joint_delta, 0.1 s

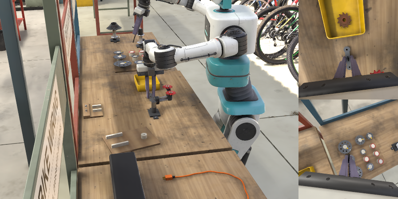R joints 101 68 -83 94 -100 93 -136, 527 -443 215, 32 -13 -94, -35 -94 2, 4. L joints 85 21 -96 100 -96 83 1, 421 47 16, 0 0 -100, -98 -20 0, 17. Torso joints 376. Base. Camera 346 1775 799, 4 -91 -42, -100 -4 -2

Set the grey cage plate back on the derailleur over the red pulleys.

R500500500500500500500496 L533504527509537533501483 B500500500
